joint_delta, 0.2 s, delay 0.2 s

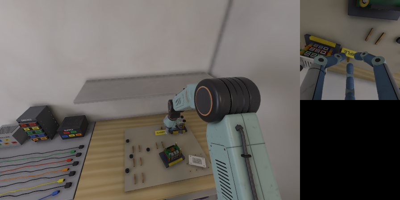R joints 2 34 97 1 31 -83, 579 -23 113, 23 0 -97, 17 98 4, 24, tips 0 -20 146, 17 10 146, -17 10 146. Torso joints 313. Base. Camera 56 195 734, 81 -14 -56, -17 -99 0

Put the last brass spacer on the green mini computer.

R482627335493494665499t500500500i499500500m500500500 B500500500
